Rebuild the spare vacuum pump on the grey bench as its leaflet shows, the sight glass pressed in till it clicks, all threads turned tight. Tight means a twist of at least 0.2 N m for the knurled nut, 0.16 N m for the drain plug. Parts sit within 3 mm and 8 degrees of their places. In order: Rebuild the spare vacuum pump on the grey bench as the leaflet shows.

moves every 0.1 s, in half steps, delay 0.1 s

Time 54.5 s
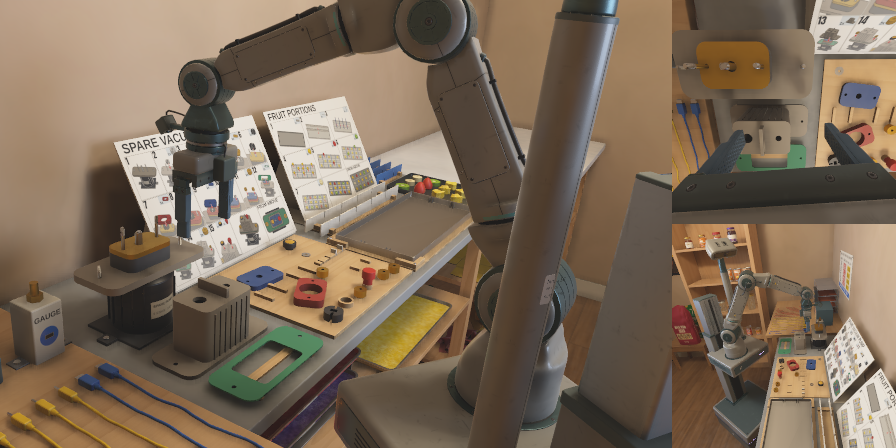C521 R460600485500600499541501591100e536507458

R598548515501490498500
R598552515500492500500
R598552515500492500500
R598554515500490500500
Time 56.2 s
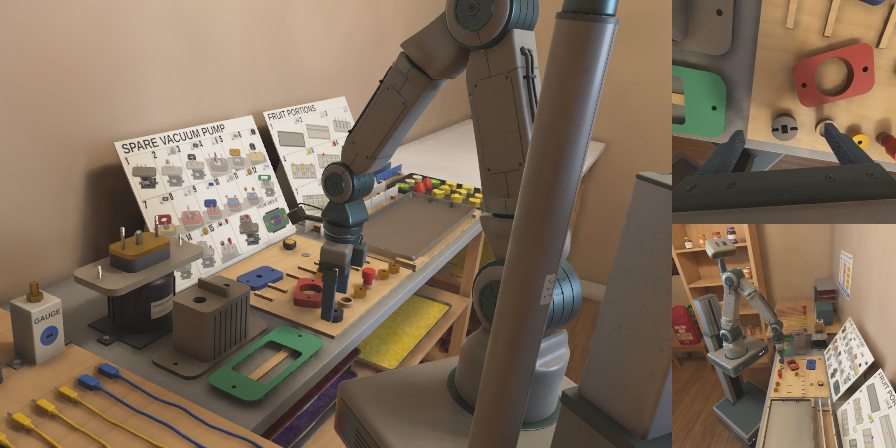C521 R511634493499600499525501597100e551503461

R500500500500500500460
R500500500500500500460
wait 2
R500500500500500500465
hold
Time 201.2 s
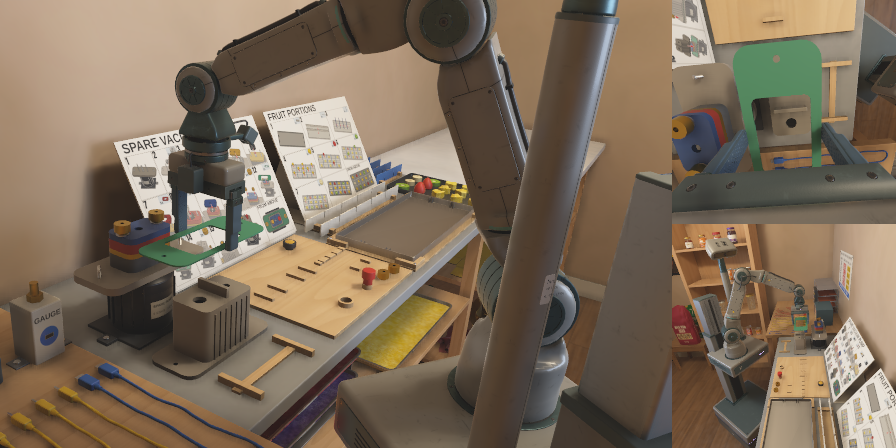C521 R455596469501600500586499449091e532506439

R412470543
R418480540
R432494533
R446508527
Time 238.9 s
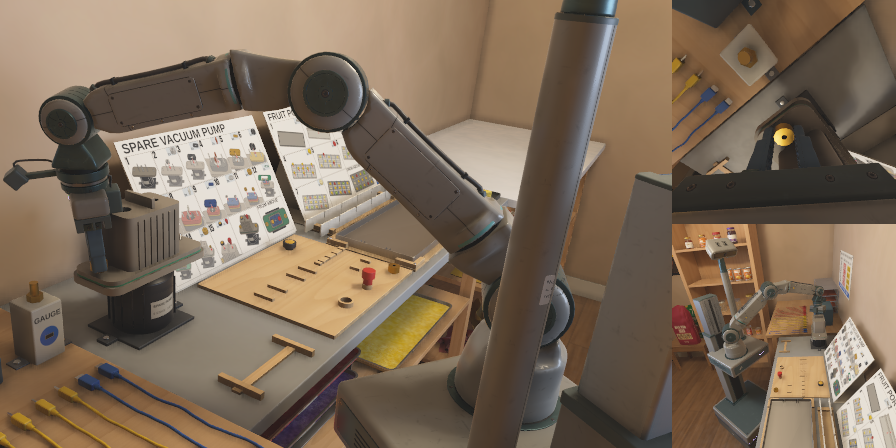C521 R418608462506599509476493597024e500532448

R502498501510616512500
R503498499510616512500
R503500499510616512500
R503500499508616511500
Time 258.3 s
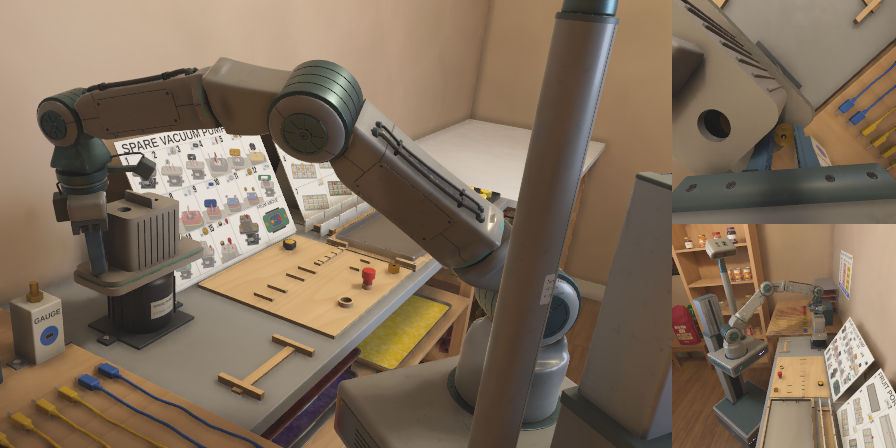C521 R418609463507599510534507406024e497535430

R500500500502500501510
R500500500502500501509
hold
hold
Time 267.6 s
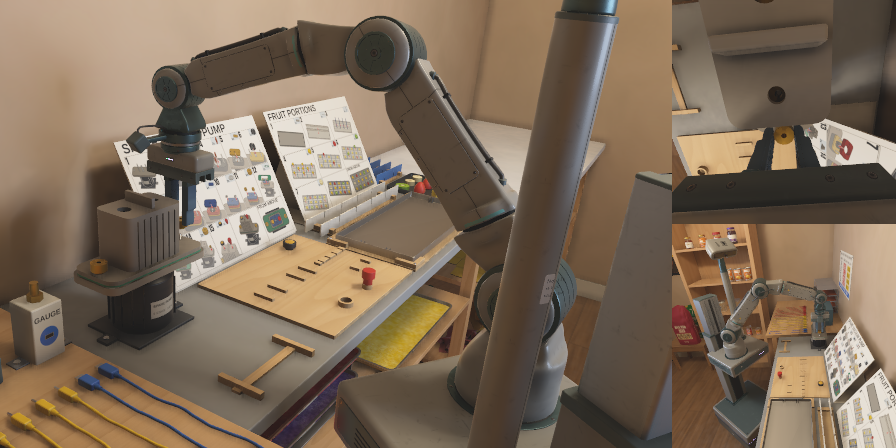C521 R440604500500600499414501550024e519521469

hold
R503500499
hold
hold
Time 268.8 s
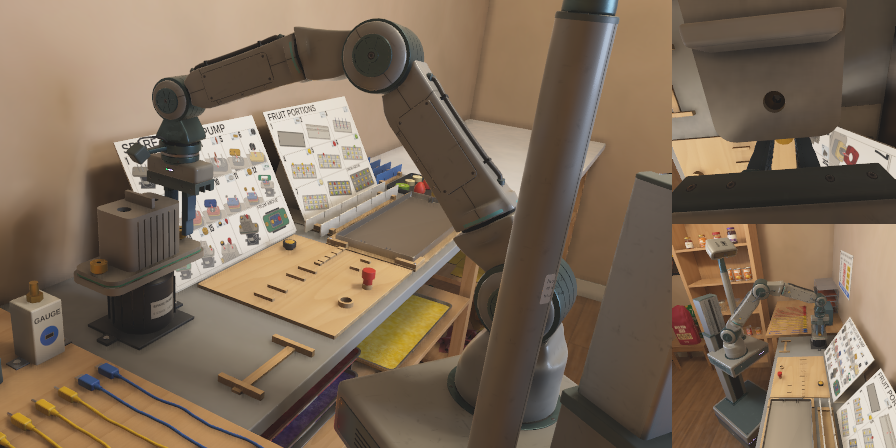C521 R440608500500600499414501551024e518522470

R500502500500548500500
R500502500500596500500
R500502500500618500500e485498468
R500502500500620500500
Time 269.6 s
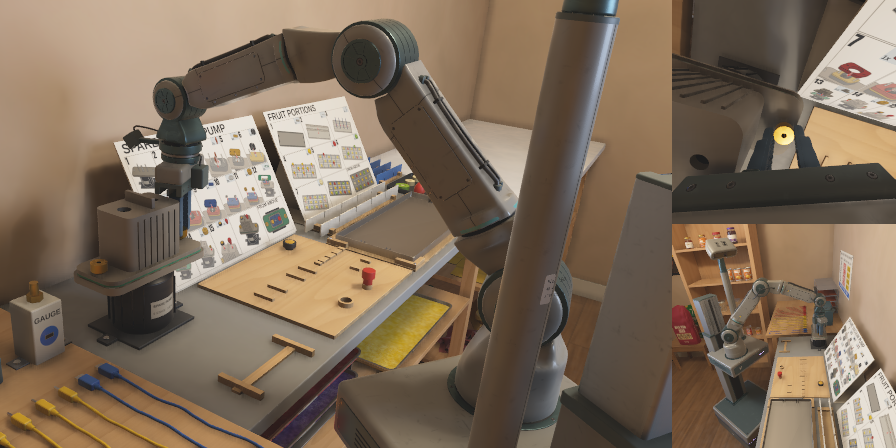C521 R440608500500600500524500597024e515522462

R500500500498620499500
R500500500500620500500
R500500500500620500500
R500500500500620500500
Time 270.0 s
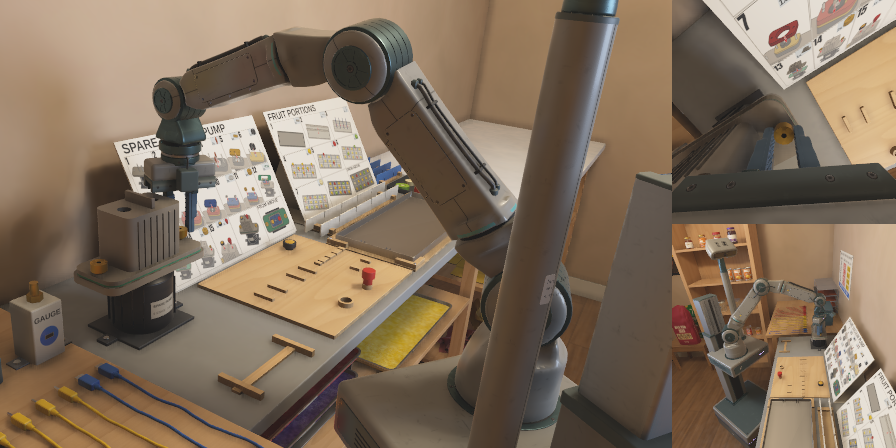C521 R440608501500600500594500535024e511522456

R500500500500620500500e482508469
R500500500500620500500
R500500500500620500500
R500500500500620500500
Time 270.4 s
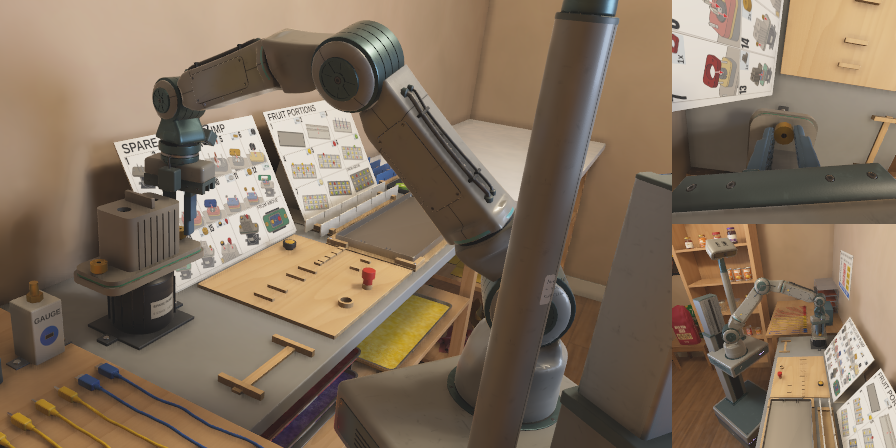C521 R440608501500600500587500451024e508524450

R500500500500620500500
R500500500500620500500
R500500500500620500500
R500500500500612500500
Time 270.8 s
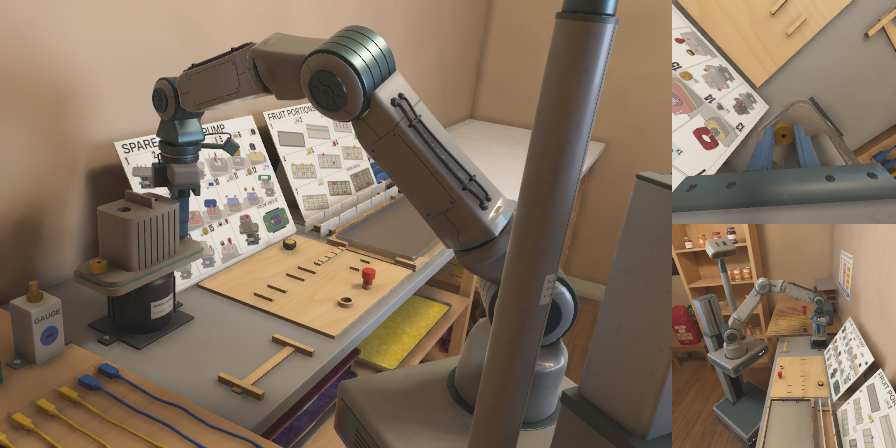C521 R440608501500600500520500402024e505526445

R500500500500572500500
R500500500500528500500
hold
hold
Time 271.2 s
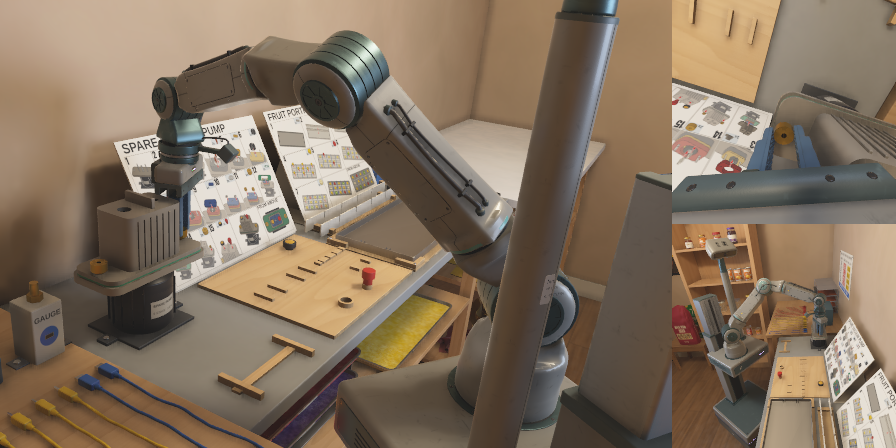C521 R440608501500600500488500401024e503528443

R500500500500500500510
R500500500500500500508
hold
hold
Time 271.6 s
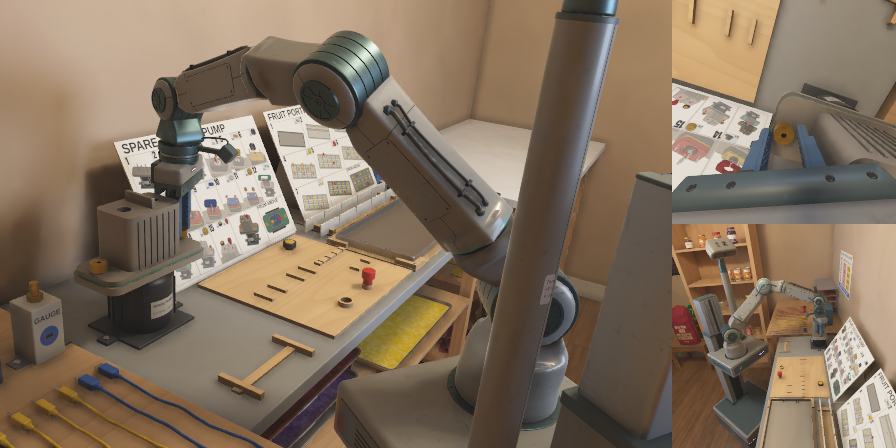C521 R440608501500600500488500401032e503528443

R502500501500492500500
R502500501500454500500
R502500501500414500500e509492513
R502500501500392500500
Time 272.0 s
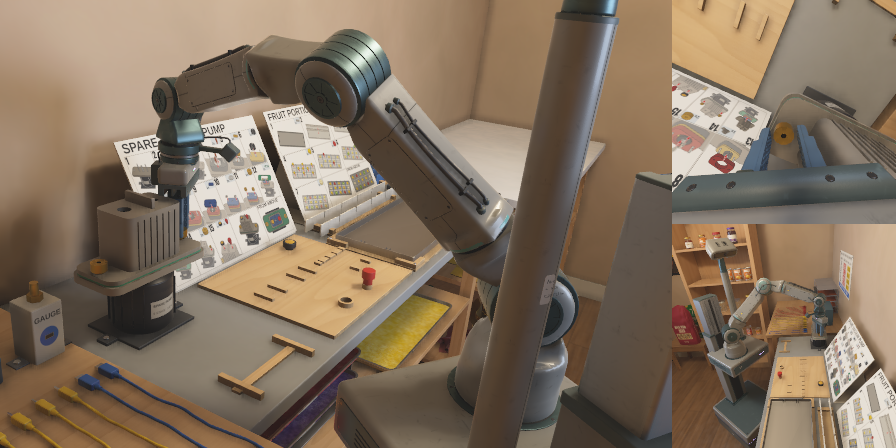C521 R440608501500600500519500402032e505527445

R500500500500386500500
R500498500500384500500
R500498500500386500500
R500498500500386500500
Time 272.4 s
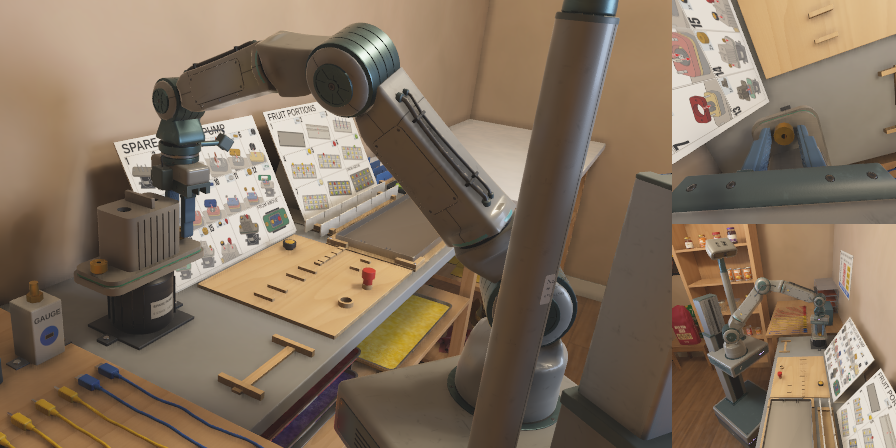C521 R440608501500600500585500447032e508524450

R502500501500386500500
R502500501500386500500
R500500500500386500500
R500498500500386500500
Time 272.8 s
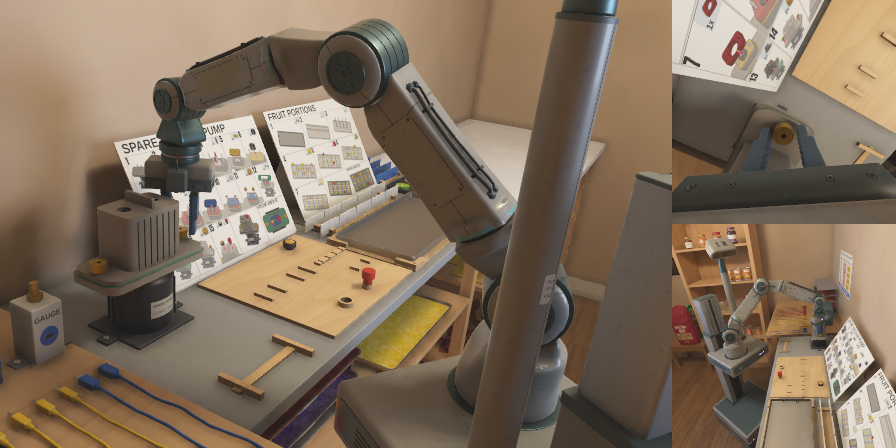C521 R440608501500600500599500516032e510523454

R500500500500386500500e509498518
R500500500500386500500
R499500497500386500500
R502500501500386500500
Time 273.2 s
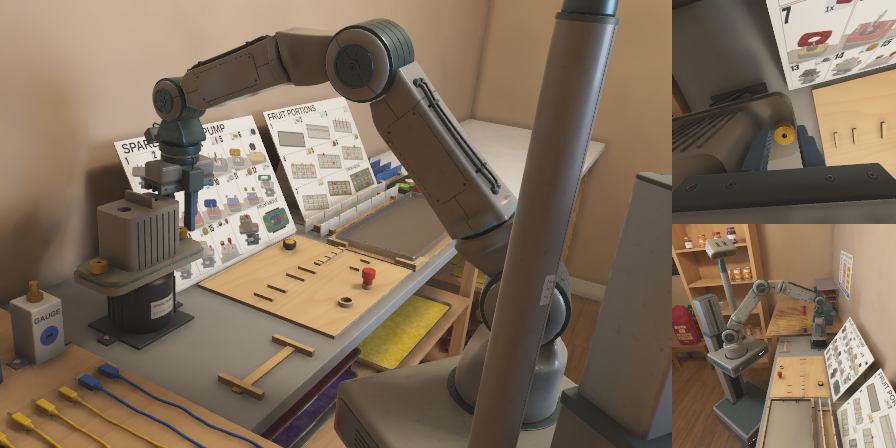C521 R440608500500600499547501588032e513522459

R502500501500386500500
R500500500500386500500
R500498500500386500500
R500500500500386500500
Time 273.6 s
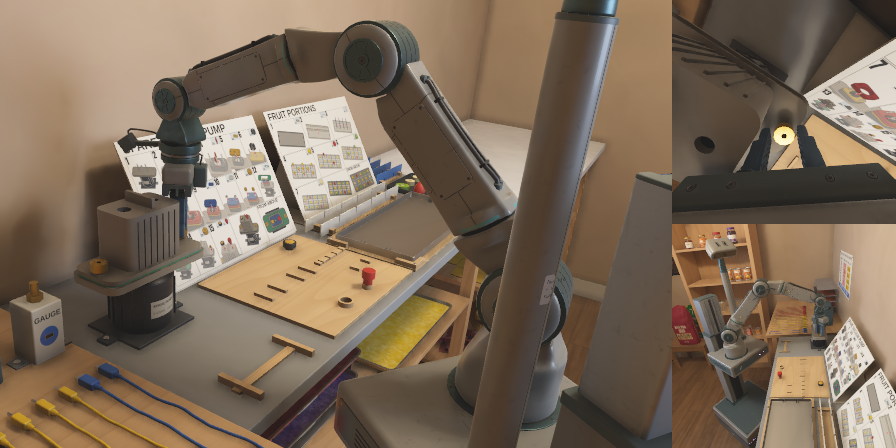C521 R440608500500600499467501595032e516522465

R500500500500386500500
R500500500500384500500
R502500501500384500500
R502500501500386500500
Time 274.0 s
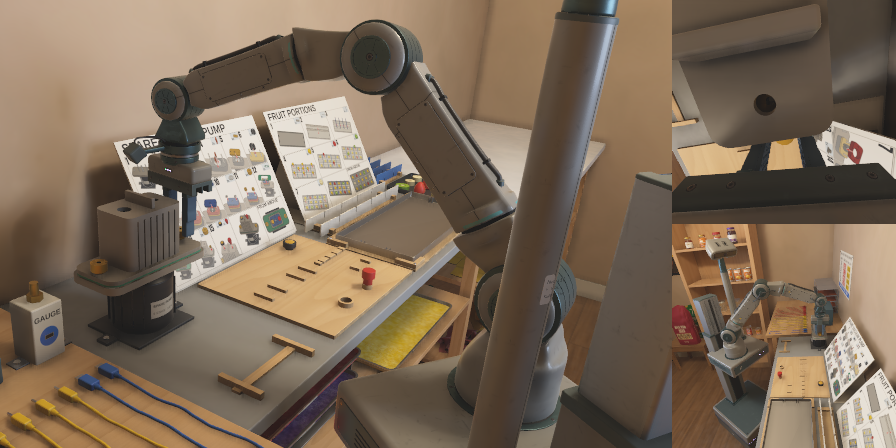C521 R440608500501600499413501549032e518522469

R500500500500386500500
R500500500499386502500e509502518
R500500500499386502500
R500498500502386501500
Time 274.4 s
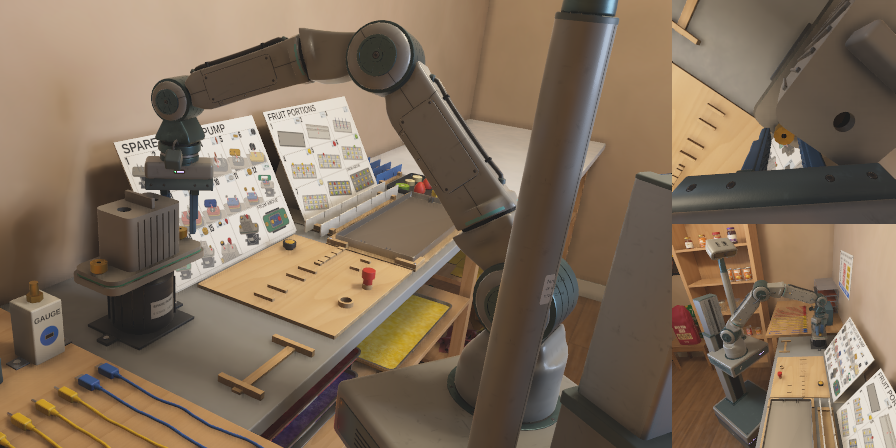C521 R440608500501600499408500460032e520523475

R500500500502394501500
R501500498500432500500
hold
R500500500500496500500
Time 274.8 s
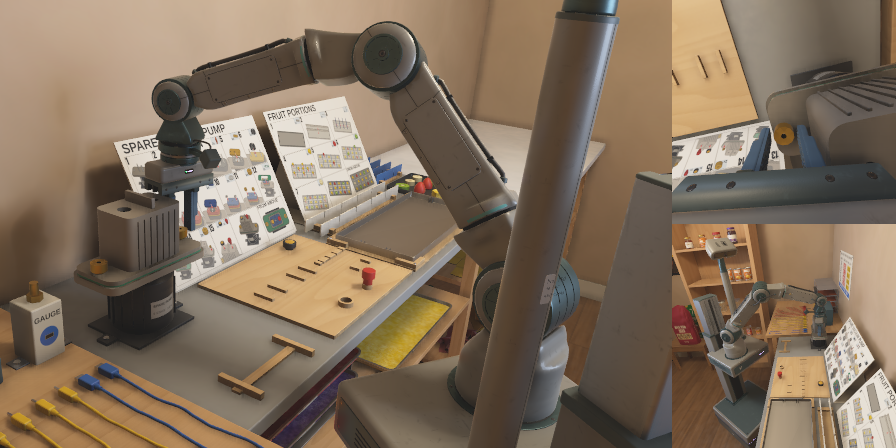C521 R440608500501600500439500420032e521524478

hold
hold
R502500501500500500468
hold
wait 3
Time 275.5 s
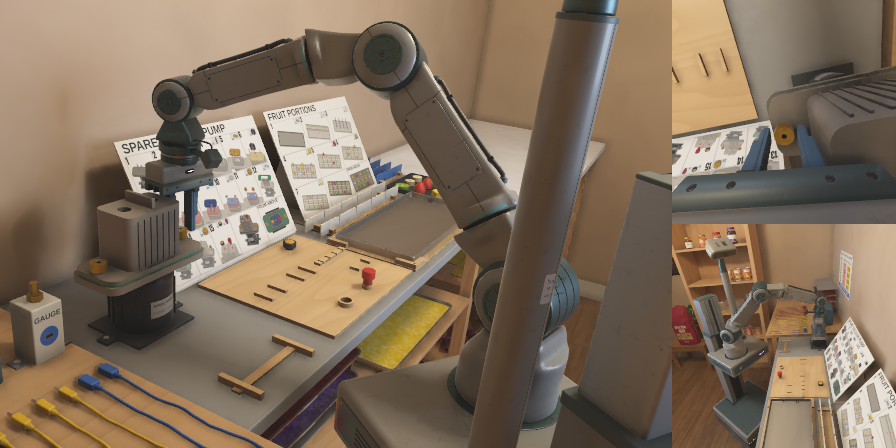C521 R440608500501600500440500420032e522524478

hold
R500500500500508500500
R500500500500546500500
R500500500500588500500
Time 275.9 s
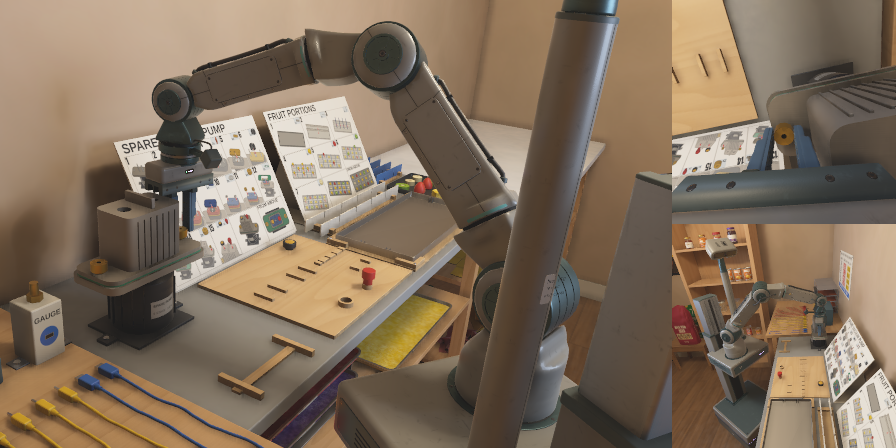C521 R440608500501600500436500424024e521524477

R500500500500610500500
R500500500500614500500
R500500500500614500500
R500500500500614500500
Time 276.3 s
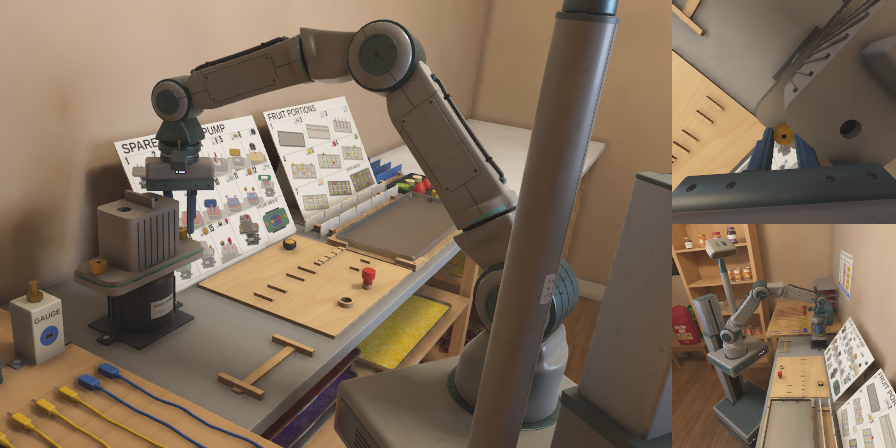C521 R440608500501600499400501490024e519523472

R500500500500614500500
R500500500500614500500
R500500500500614500500
R500500500500614500500
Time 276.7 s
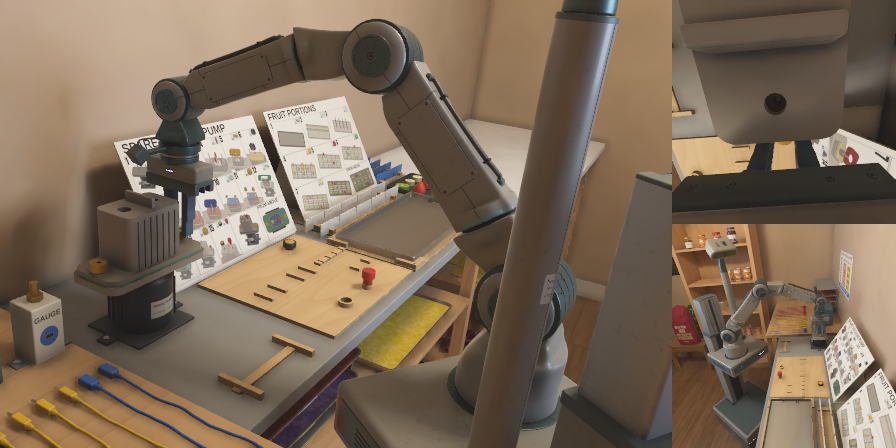C521 R440608500500600499425501566024e517522468

R502500501500614500500e486498471
R502500501500614500500
R502500501500614500500
R502500501500614500500
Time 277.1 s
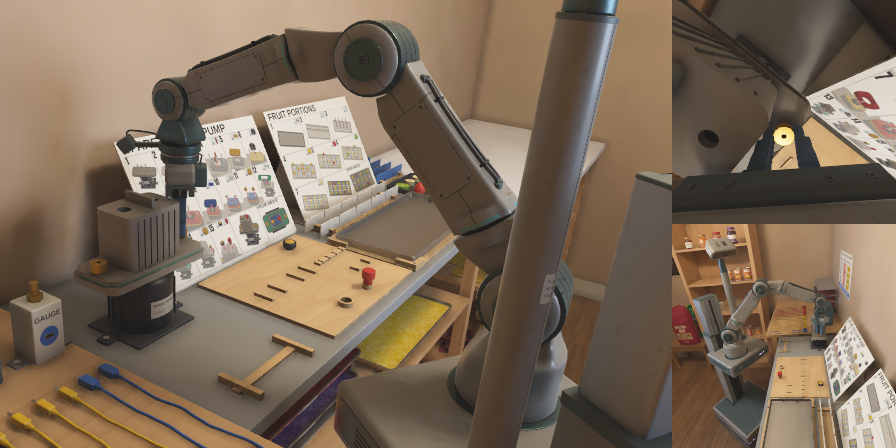C521 R440608500500600499487501599024e515522463

R502500501500614500500
R502500501500616500500
R502500501500616500500
R501500498500614500500
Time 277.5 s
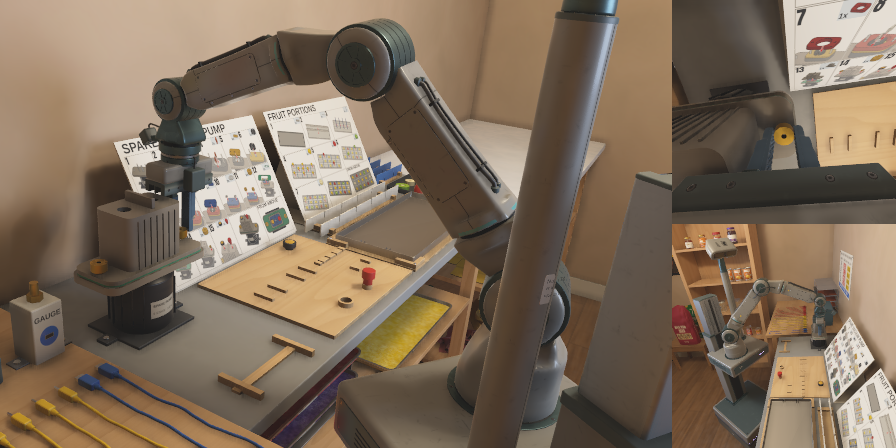C521 R440608501500600500564500577024e513522458

R501500498500614500500
R501500498500614500500
R500500500500614500500e483508471
R500500500500614500500
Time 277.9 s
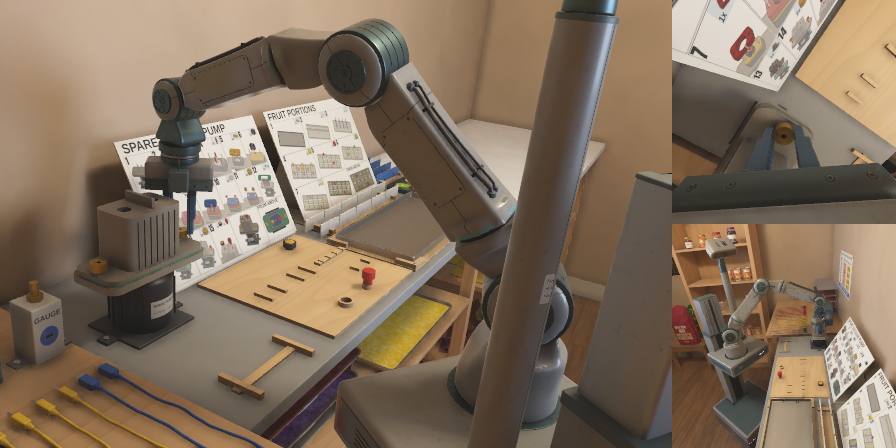C521 R440608501500600500600500495024e509523452

R500500500500614500500
R500500500500614500500
R500500500500614500500
R500500500500614500500
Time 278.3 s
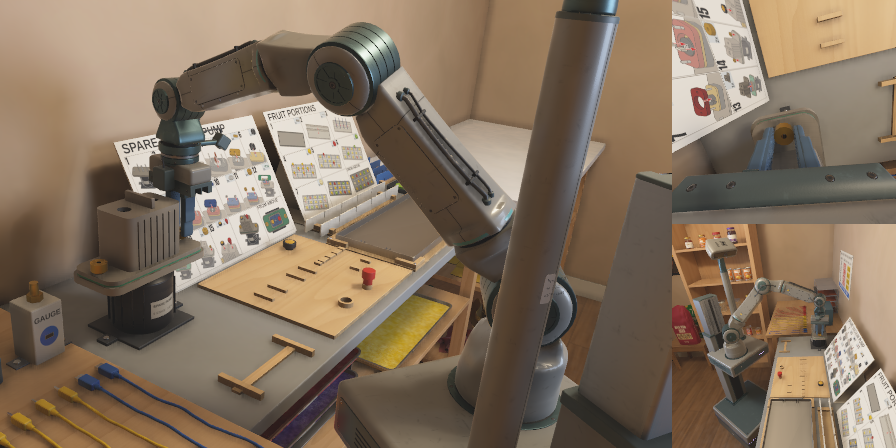C521 R440608501501600500564500423024e506525447

R500500500500614500500
R500500500500608500500e482516473
R500500500500570500500
hold
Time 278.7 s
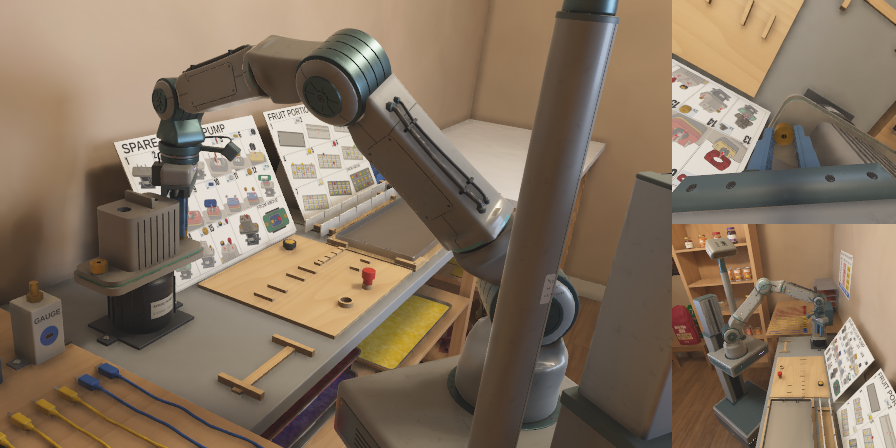C521 R440608501501600499492500400024e503528443

hold
hold
R500500500500500500510
R500500500500500500508
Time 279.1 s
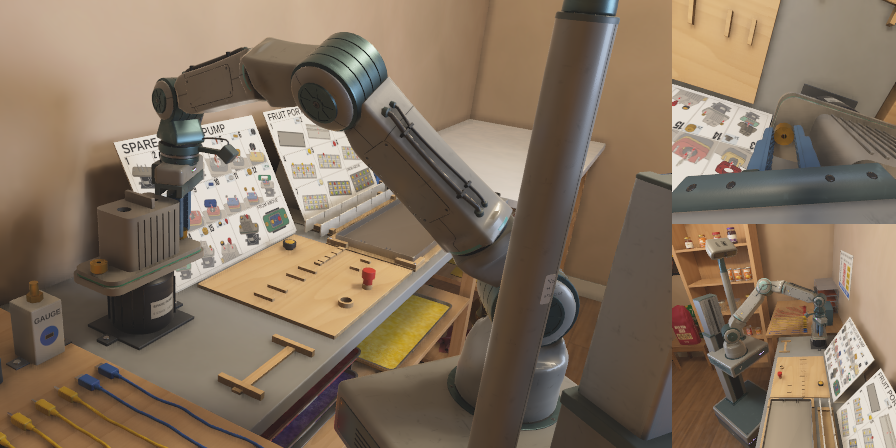C521 R440608501501600499488500401025e503528443

hold
hold
R502500501500476500500
R500500500500432500500
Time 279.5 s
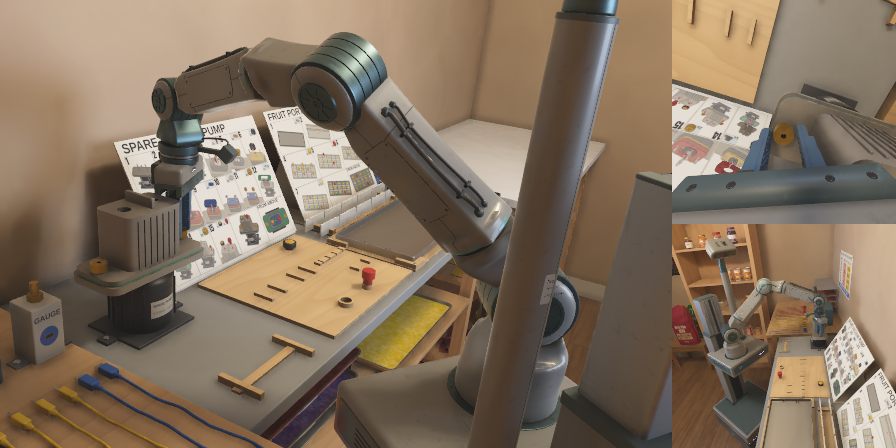C521 R440608501501600499489500401032e503528443

R500498500500398500500
R500498500502386501500
R500500500500386500500
R502500501500386500500
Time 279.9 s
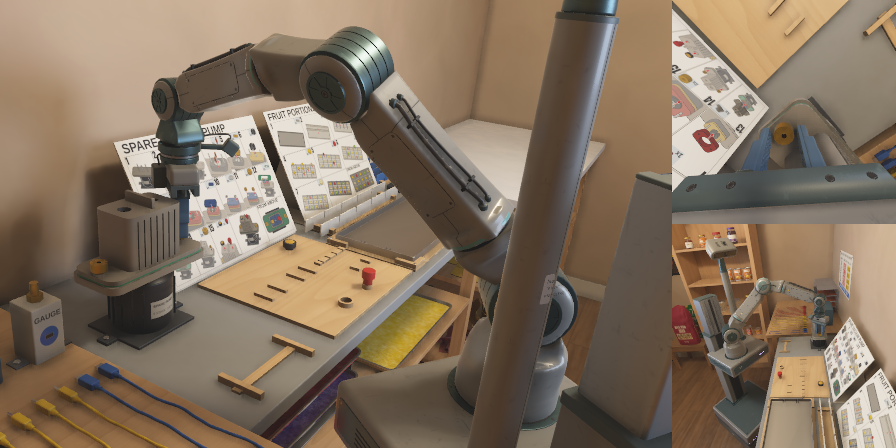C521 R440608501500600500556500417032e507525448

R499500502500386500500
R500498500500386500500
R500500500500386500500
R500500500500386500500e513496520
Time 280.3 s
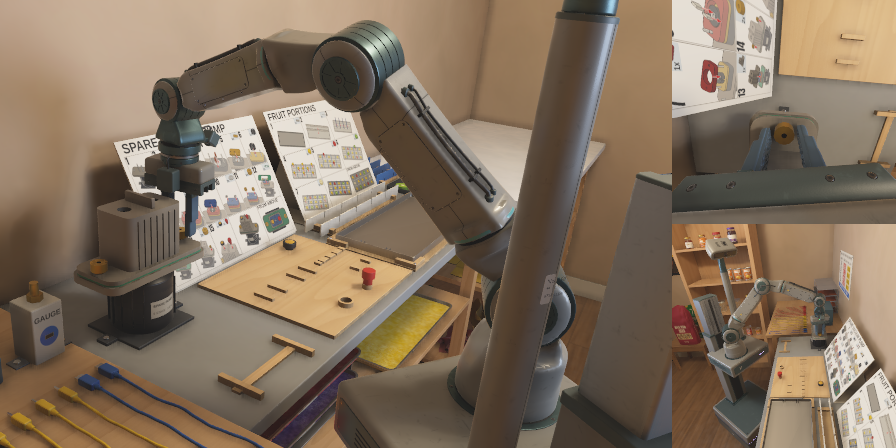C521 R440608501500600500599500485032e510523453

R500500500500386500500
R501498498498386499500
R502500501498386499500
R502500501500386500500
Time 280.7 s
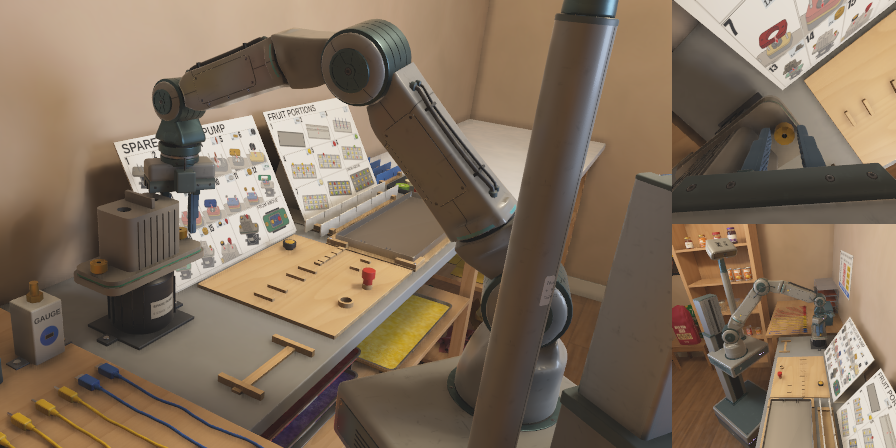C521 R440608500500600499578500562032e513522458

R500500500500386500500
R500500500500386500500
R500500500500386500500
R500500500500386500500
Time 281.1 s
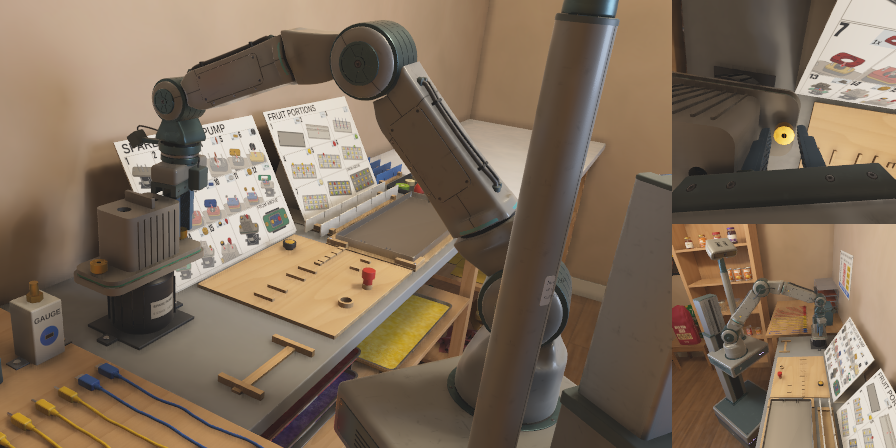C521 R440608501500600499508501600032e515522463

R501498498500386500500
R500500500500386500500e509500518
R500500500500384500500
R500500500500384500500
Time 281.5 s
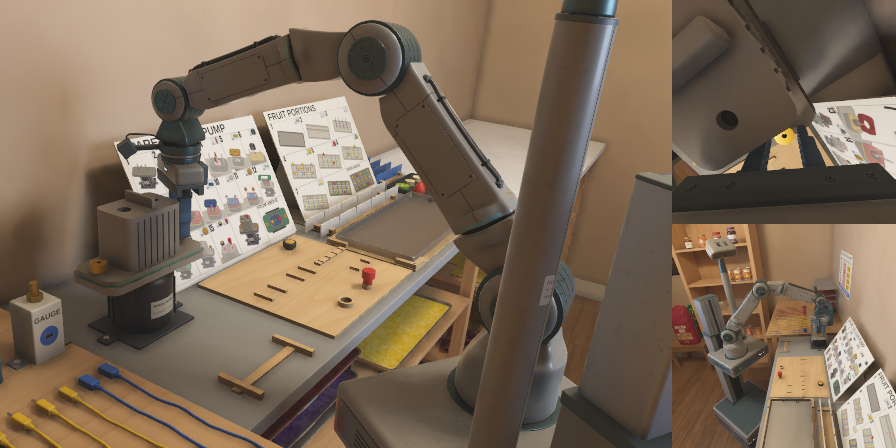C521 R440608500501600499440501580032e517522467

R502500501500386500500
R500500500500386500500
R501500498500386500500
R500500500499386502500
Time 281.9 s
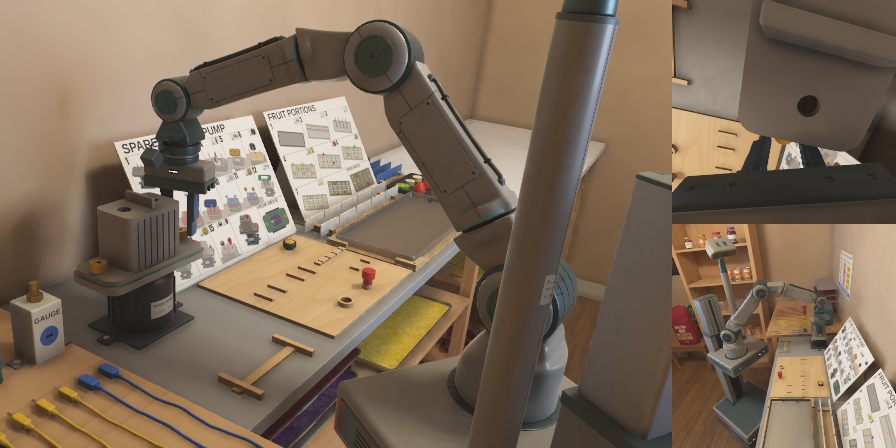C521 R440608500501600499400501500032e519523473

R500498500499386502500
R500500500500386500500
R500500500500410500500
R502500501500454500500
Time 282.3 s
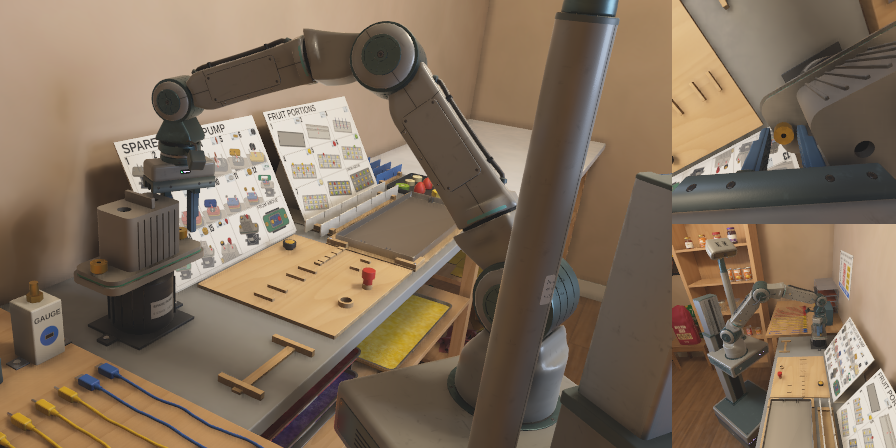C521 R440608500501600499431500428032e521525478

hold
hold
hold
R500500500500500500468
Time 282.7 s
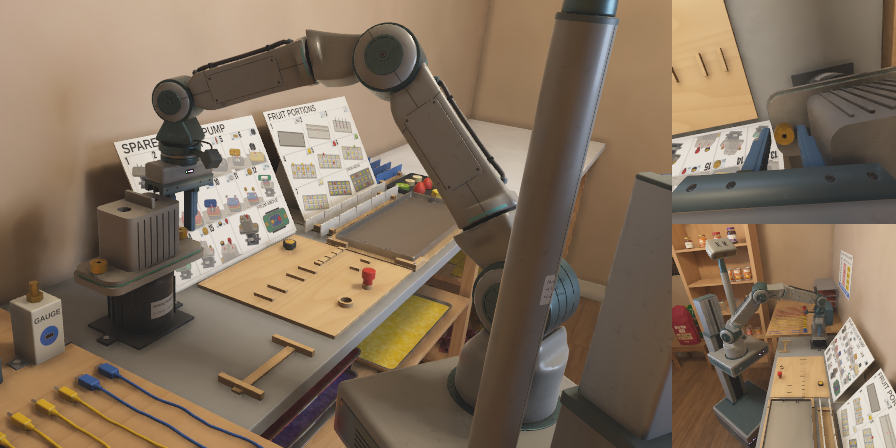C521 R440608500501600499440500420032e522525479

hold
hold
hold
R500500500500526500500
R500500500500570500500
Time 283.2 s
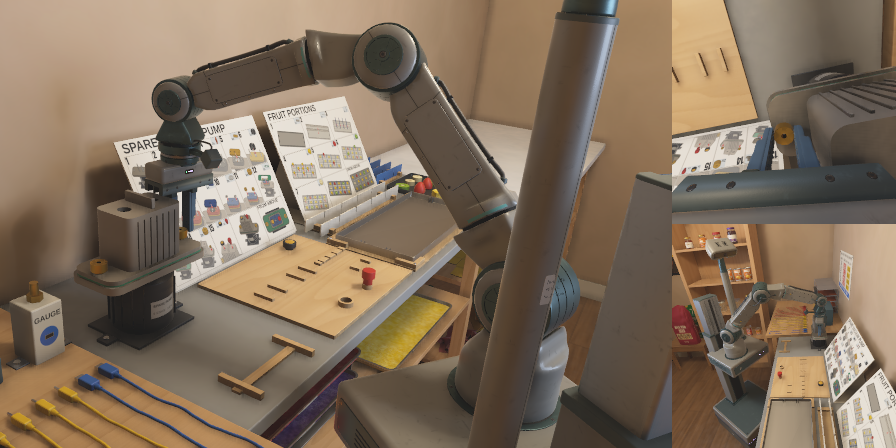C521 R440608500501600500440500420024e522525479

R500500500500602500500e487492471
R500500500500612500500
R500500500500614500500
R500500500500614500500
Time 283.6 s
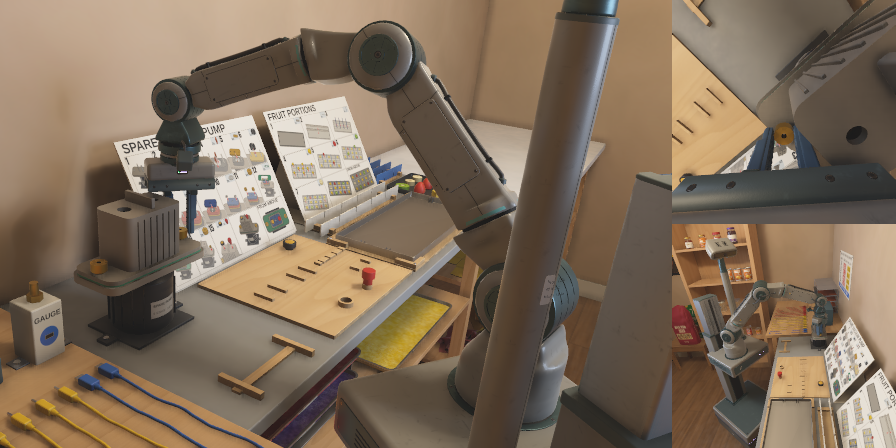C521 R440608500501600499405500470024e520523474

R500500500500614500500
R500500500500614500500
R500500500500614500500
R500500500500614500500
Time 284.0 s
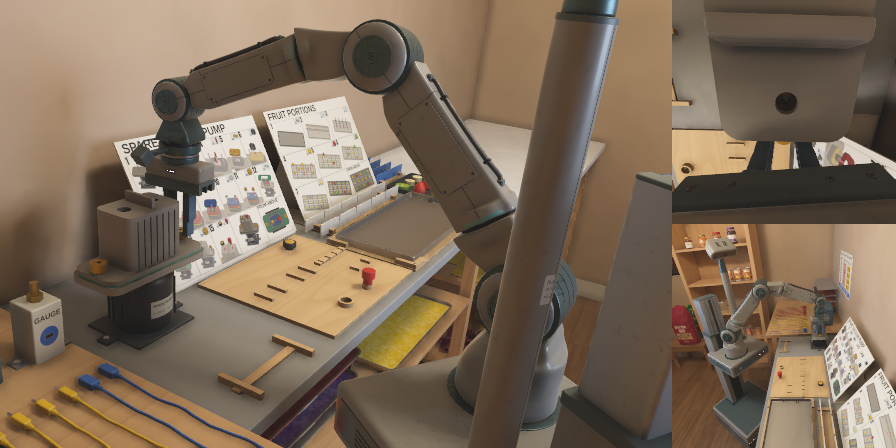C521 R440608500500600499419501558024e517522468

R500500500500614500500
R500500500500614500500
R500500500500614500500e486500471
R500500500500616500500
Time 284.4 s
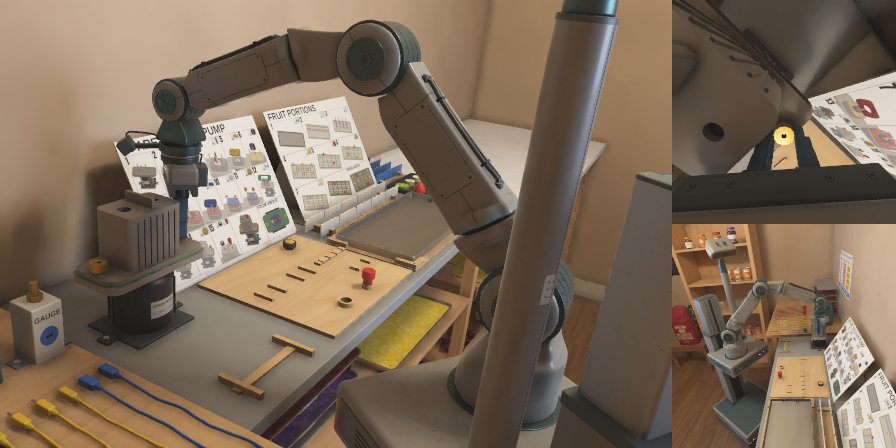C521 R440608500500600499487501599024e515522463

R502500501500616500500
R502500501500614500500
R502500501500614500500
R500500500500614500500
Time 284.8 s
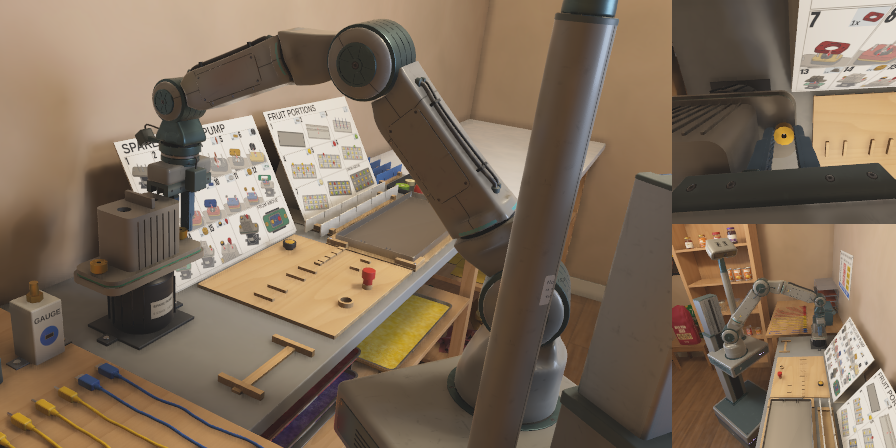C521 R440608501500600500556500583024e513522459

R500500500500614500500
R500500500500614500500
R500500500500614500500
R500500500500614500500e483508471
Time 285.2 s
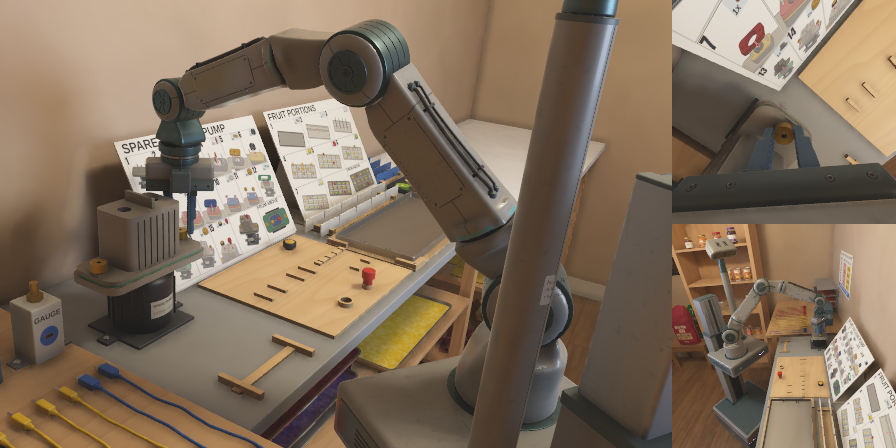C521 R440608501500600500599500515024e511523454

R500500500500614500500
R500500500500614500500
R500500500500614500500
R500500500500616500500
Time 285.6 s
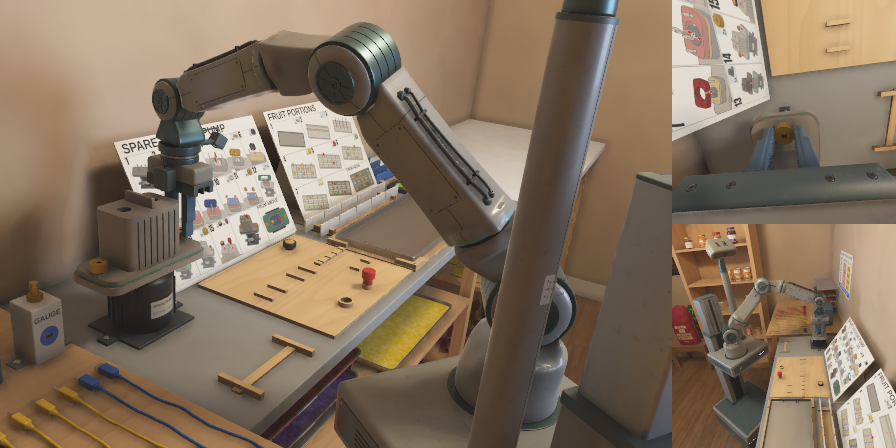C521 R440608501501600500579500438024e507525449

R500500500500616500500
R500500500500614500500
R500500500500590500500e485512477
R500500500500546500500
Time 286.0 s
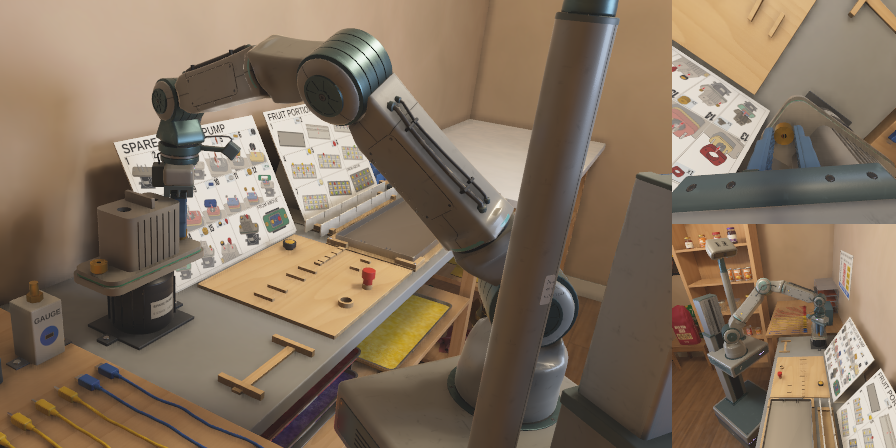C521 R440608501501600500499500400024e503528443

hold
hold
R500500500500500500510
R500500500500500500508
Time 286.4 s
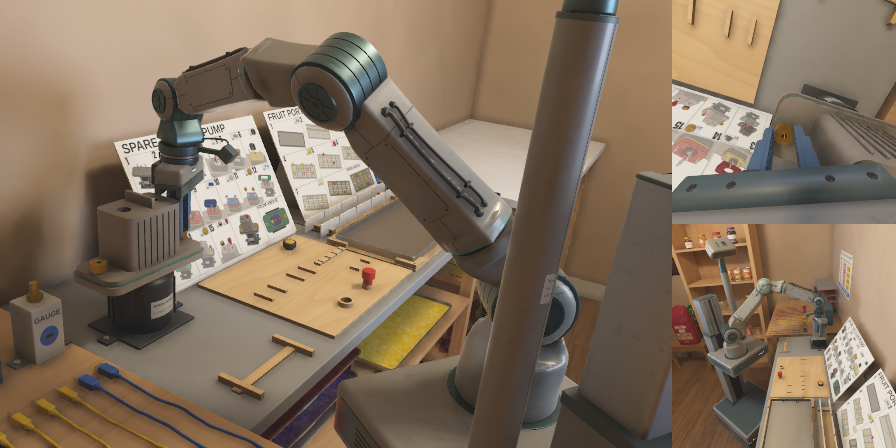C521 R440608501501600499487500401027e503528443

R502500501500492500500
R502500501500454500500
R502500501500412500500
R500500500500390500500
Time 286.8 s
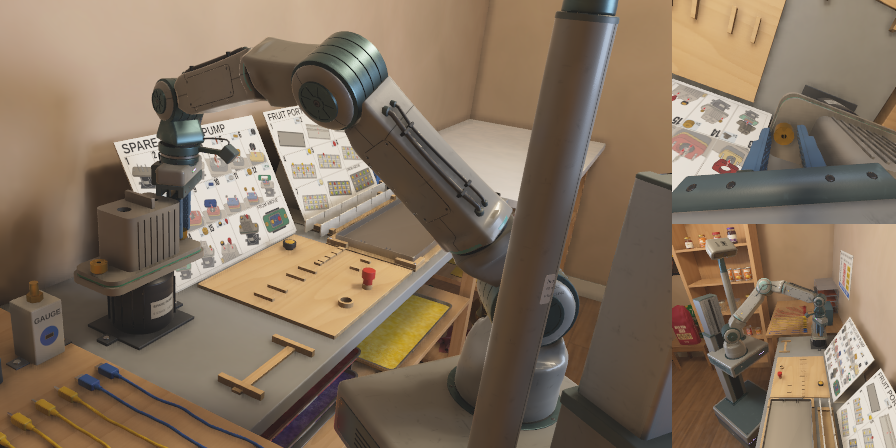C521 R440608501501600499509499400032e504527445

R500500500500386500500
R500498500500386500500
R500500500500386500500
R500500500500386500500
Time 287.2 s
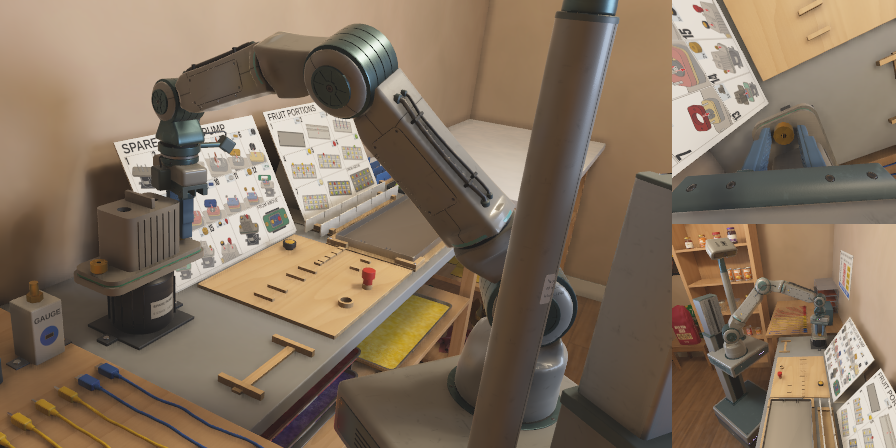C521 R440608501501600500579500438032e508524450

R500500500500386500500
R500498500500386500500e513494520
R500500500500386500500
R500500500500386500500
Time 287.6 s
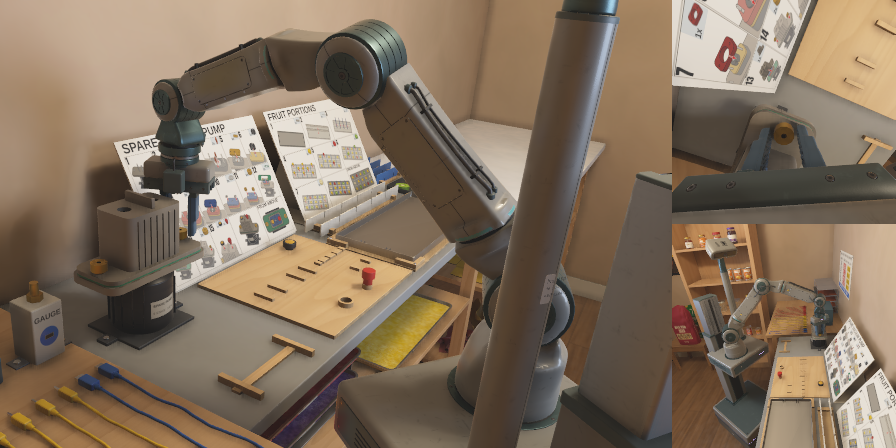C521 R440608501500600500599500515032e511523454

R502500501500386500500
R502500501498386499500
R500500500498384499500
R500500500500386500500
